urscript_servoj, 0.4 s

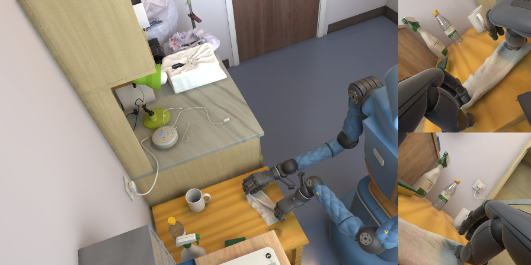R joints 13 6 -1 91 -14 -4 20, 646 -263 533, 70 0 -71, 71 0 70, 19, tips 17 29 123, 25 65 125, 6 65 124, -14 64 121. L joints 65 -5 -91 77 2 -84 92, 545 -110 523, 13 1 -99, -99 -4 -14, 19, tips 17 -29 123, 25 -64 124, 6 -65 124, -14 -64 121. Torso joints 133. Camera 857 520 1914, -5 -67 -74, -94 28 -19
servoj([0.2303, 0.1008, -0.0201, 1.5836, -0.2421, -0.0721, 0.3408]) # right
rq_move(205) # right
set_thumb([0.017, 0.029, 0.123]) # right
set_index([0.025, 0.065, 0.125]) # right
set_middle([0.006, 0.065, 0.124]) # right
set_ring([-0.014, 0.064, 0.121]) # right
servoj([1.1300, -0.0905, -1.5903, 1.3509, 0.0357, -1.4738, 1.6102]) # left
rq_move(205) # left
set_thumb([0.017, -0.029, 0.123]) # left
set_index([0.025, -0.064, 0.124]) # left
set_middle([0.006, -0.065, 0.124]) # left
set_ring([-0.014, -0.064, 0.121]) # left
set_torso([0.133])

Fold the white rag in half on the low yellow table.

servoj([0.2140, 0.1081, -0.0242, 1.6252, -0.2374, -0.0975, 0.3426]) # right
rq_move(207) # right
set_thumb([0.017, 0.028, 0.124]) # right
set_index([0.025, 0.064, 0.125]) # right
set_middle([0.006, 0.064, 0.125]) # right
servoj([1.1432, -0.0774, -1.5734, 1.3996, 0.0463, -1.5096, 1.5936]) # left
rq_move(207) # left
set_thumb([0.017, -0.030, 0.123]) # left
set_index([0.025, -0.065, 0.124]) # left
